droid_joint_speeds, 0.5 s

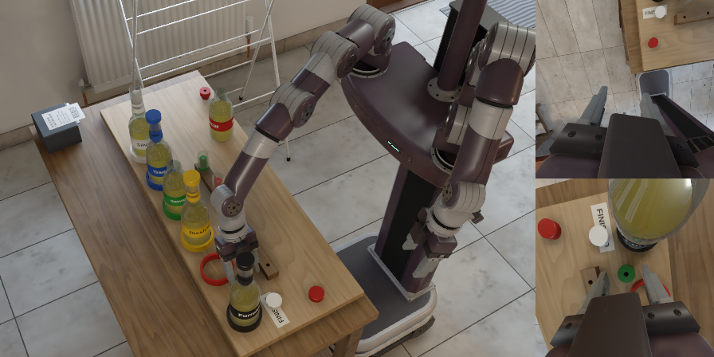R joints -19 85 12 33 27 46 -89, 570 64 88, -1 34 -94, 100 0 -1, 60. L joints 41 -3 33 120 24 27 -83, 305 347 336, 19 -8 -98, -35 -94 1, 60. Torso joints 869. Base. Camera 986 795 1478, -35 -53 -77, -86 51 4

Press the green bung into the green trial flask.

[0.00, 0.12, -0.04, -0.08, 0.02, 0.00, -0.04, 0.37, 0.00, 0.00, 0.00, 0.00, 0.00, 0.00, 0.00, 0.36, 0.000, 0.000, 0.000, 0.000]
